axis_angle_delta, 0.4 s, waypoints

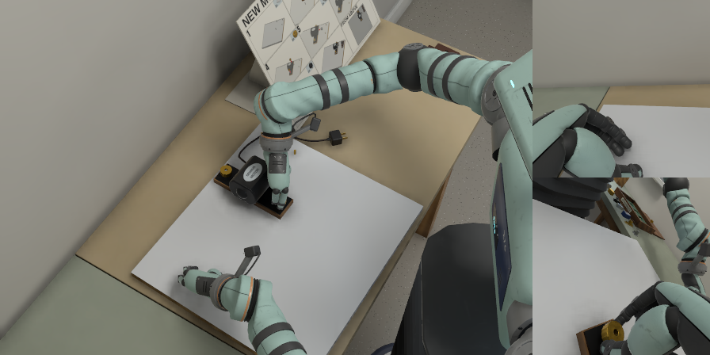R 452 -242 50, 1 1 -100, -6 100 1, 9, tips 13 25 104, 13 56 105, 6 36 57. L 586 -67 33, 6 -62 -78, -100 -8 -2, 20, tips 12 -23 104, 17 -55 105, 3 -56 105. Base. Camera 393 618 1336, 6 -58 -82, -99 -10 0

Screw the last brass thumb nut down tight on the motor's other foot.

right position: 0.2 0.0 -0.1; rotation: 0.03 0.99 -0.10 0.2; gripper: 1.6; thumb: -0.4 -0.5 0.0; index: 0.4 0.5 0.0; middle: 0.0 0.0 0.3
left position: 0.0 0.1 -1.3; rotation: 0.22 0.97 0.09 1.2; gripper: 2.9; thumb: 0.0 0.0 0.0; index: 0.0 0.0 0.0; middle: -0.4 -1.8 0.5
base: 0.0 0.0 0.0
